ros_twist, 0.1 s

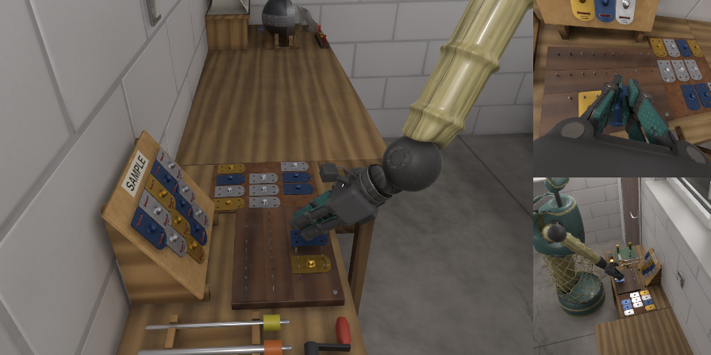R 684 -216 77, 67 19 -72, 28 -96 0, 12. Base. Camera 405 281 571, 49 -66 -57, -81 -58 -2

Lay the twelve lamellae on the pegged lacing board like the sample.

twist: {linear: {x: 0.001, y: -0.002, z: -0.020}, angular: {x: 0.00, y: 0.00, z: 0.00}}
gripper: {position: 0.000}
cmd_vel: {linear: {x: 0.000, y: 0.000}, angular: {z: 0.00}}
